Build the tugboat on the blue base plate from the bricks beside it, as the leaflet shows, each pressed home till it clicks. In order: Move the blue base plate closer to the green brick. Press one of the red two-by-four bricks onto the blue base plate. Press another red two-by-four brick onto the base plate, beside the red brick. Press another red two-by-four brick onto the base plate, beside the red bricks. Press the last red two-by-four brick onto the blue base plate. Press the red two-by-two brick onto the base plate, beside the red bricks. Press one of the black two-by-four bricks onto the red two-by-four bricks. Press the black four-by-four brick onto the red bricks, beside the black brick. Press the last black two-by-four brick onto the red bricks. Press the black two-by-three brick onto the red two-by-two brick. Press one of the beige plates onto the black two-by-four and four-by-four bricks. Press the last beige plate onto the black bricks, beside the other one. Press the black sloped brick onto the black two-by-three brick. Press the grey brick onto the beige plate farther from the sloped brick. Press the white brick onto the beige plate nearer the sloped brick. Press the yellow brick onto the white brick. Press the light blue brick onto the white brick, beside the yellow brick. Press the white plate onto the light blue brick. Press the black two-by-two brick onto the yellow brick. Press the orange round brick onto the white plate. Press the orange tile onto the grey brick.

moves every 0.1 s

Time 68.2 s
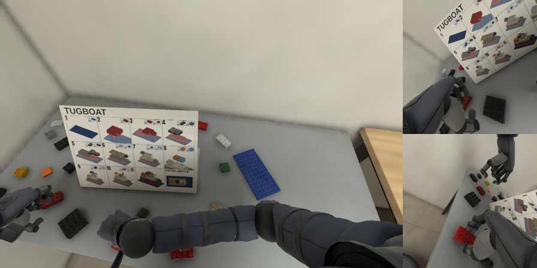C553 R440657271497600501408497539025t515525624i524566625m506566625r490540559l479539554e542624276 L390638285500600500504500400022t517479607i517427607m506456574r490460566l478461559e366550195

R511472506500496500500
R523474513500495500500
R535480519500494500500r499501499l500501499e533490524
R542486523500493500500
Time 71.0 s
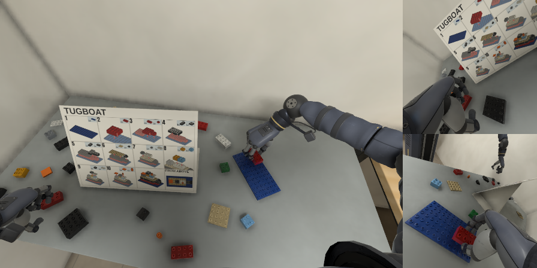C553 R550653340498600497408497462025t515525624i524566625m506566625r490542556l478541551e611584291 L390638285500600500504500400022t517479607i517427607m506456574r490460566l478461559e366550195

R501512500
R500506499
R500502500501500500500
hold
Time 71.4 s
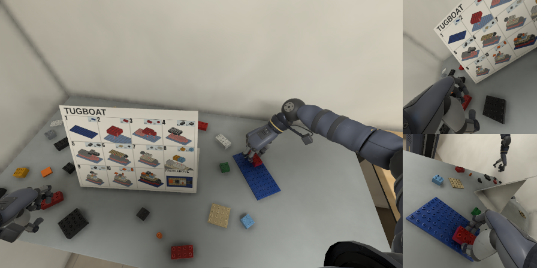C553 R550657341498600497408497462025t515525624i524566625m506566625r490542556l478541551e610585291 L390638285500600500504500400022t517479607i517427607m506456574r490460566l478461559e366550195

hold
R499500499500501501500
R499501499500502501500
R500502499500502501500
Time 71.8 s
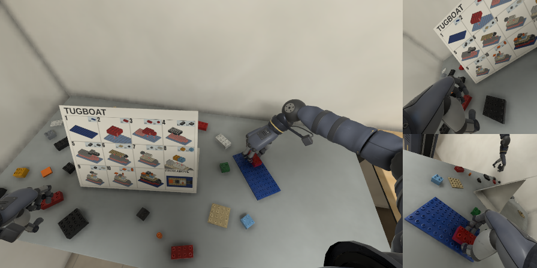C553 R550657340498600497407497463025t515525624i524566625m506566625r490542556l478541551e610585291 L390638285500600500504500400022t517479607i517427607m506456574r490460566l478461559e366550195

R500502500
R501502500
R501501499
R501501500
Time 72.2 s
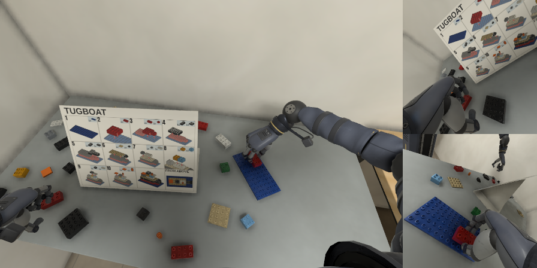C553 R550658340497600497407496464025t515526624i524566625m506566625r490542556l478541551e610585290 L390638285500600500504500400022t517479607i517427607m506456574r490460566l478461560e366550195

R501501502
R499501502
R498501501
R498501500
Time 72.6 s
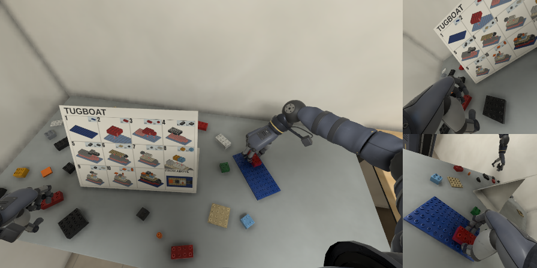C553 R550658341497600497407496464025t515525624i524566625m506566625r490542556l478541551e610586291 L390638285500600500504500400022t517479607i517427607m506456574r490460566l478461560e366550195

R498501498
R499501497
R502501498
R502501500
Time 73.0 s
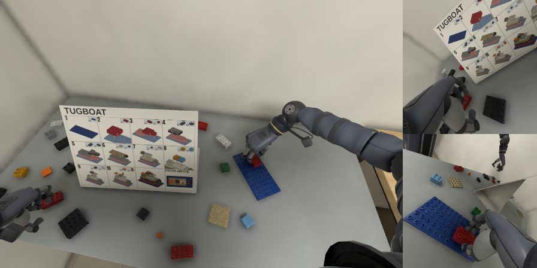C553 R550658340497600497407496464025t515526624i524566625m506566625r490542556l478541551e610586290 L390638285500600500504500400022t517479607i517427607m506456574r490460566l478461559e366550195

R501502501
R500504501
R500507501
R500509501
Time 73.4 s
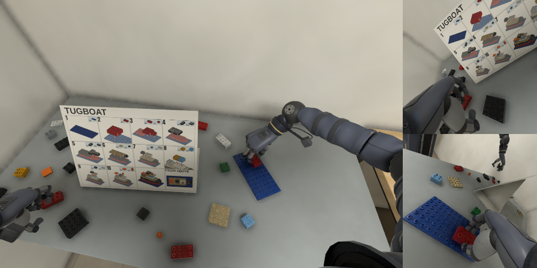C553 R550658341497600497407496464025t515525624i524566625m506566625r490542556l478541551e610586291 L390638285500600500504500400022t517479607i517427607m506456574r490460566l478461559e366550196

R500512501
R501514501
R501513501
R501512501
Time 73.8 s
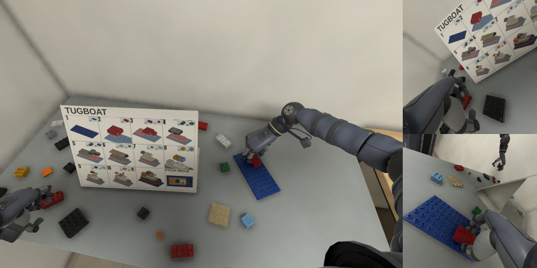C553 R550659341497600498407496464025t515525624i524566625m506566625r490542556l478541551e609587292 L390638285500600500504500400022t517479607i517427607m506456574r490460566l478461559e366550196

R501512501
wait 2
R501504501t502523493i498488497m500489496r500501500l500501500
R501498501t500508498i499496499m500496499r500501500l500501500
R501498501t500499500i500501500m500501500r500499500l500499500
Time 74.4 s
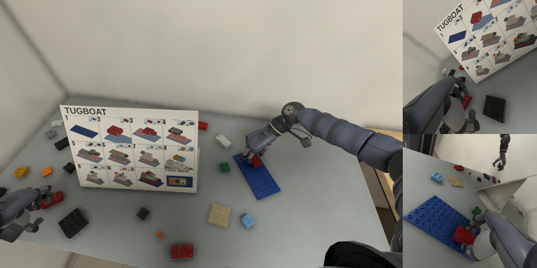C553 R550659340497600497407496463026t515525624i524566626m506566625r490543556l478542551e610586291 L390638285500600500504500400022t517479607i517427607m506456574r490460566l478461559e366550195

Rt500498500i500502500m500502500r500499500l500499500
Rt500497500i500503500m500503500
R500498499t500497500i500504500m500504500
R500492500t500490500i500511500m500511500r500499502l500500503e503493501
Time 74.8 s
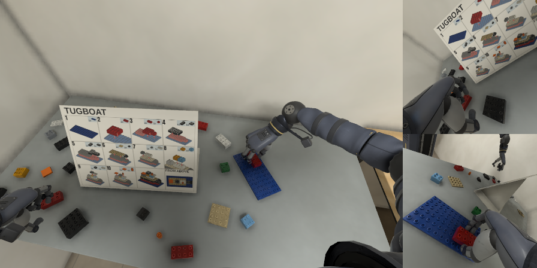C553 R550658340497600497407496464033t515521624i524569626m506569625r490542556l478541551e610586290 L390638285500600500504500400022t517479607i517427607m506456574r490460566l478461559e366550195

R499484502500501500500t500483500i500519500m500519500r500499506l501499503
R492478507500503500500t500479500i500522500m500522500r500499505l501499506
R484477513500506500500m500516500l501500504
R473482522500510500500r500500502l500500503
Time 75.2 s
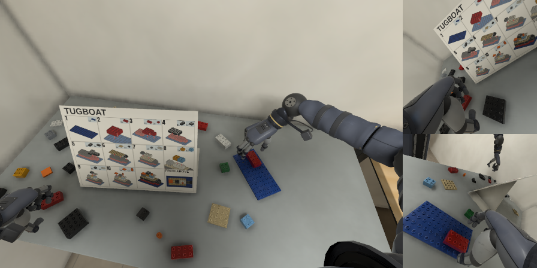C553 R546650344497600497405496468076t515501625i524592626m506592626r490541561l478540556e610583292 L390638285500600500504500400022t517479607i517427607m506456574r490460566l478461560e366550195

R465489530500513500500r500500502l500500502
R461495534500514500500
R460498535501515500500i500501500r500500502
R460499534501516500500r500500502l501500501e470501522
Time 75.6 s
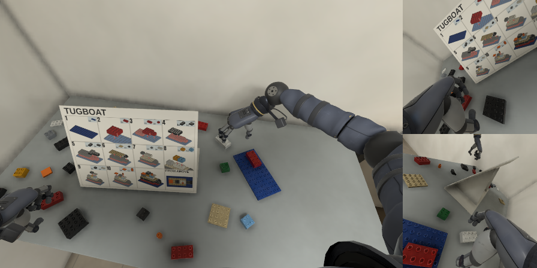C553 R530647358497600498401496489081t515498624i524594626m506594625r490541563l478540558e599585301 L390638285500600500504500400022t517479607i517427607m506456574r490460566l478461559e366550195

R460500534501516500500r500500502
R460500535501516500500r500500502
R460500534501516500500l500499501
R462502533501514499500
